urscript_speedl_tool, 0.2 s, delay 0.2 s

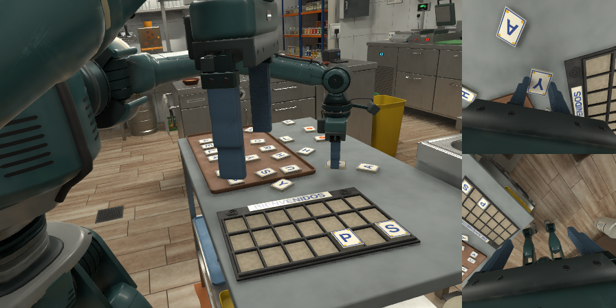R 8 102 302, 0 100 0, -28 0 -96, 110. L 237 349 798, -1 100 1, -33 0 -95, 39. Base. Camera 404, -3 36 93, 100 9 0

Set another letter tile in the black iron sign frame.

speedl(in_tool([0.000, 0.000, 0.000, 0.00, 0.00, 0.00]), a=5) # right
rq_move(0) # right
speedl(in_tool([0.132, 0.125, 0.009, 0.00, 0.00, 1.42]), a=5) # left
rq_move(255) # left
set_base([0.000, 0.000, 0.00])
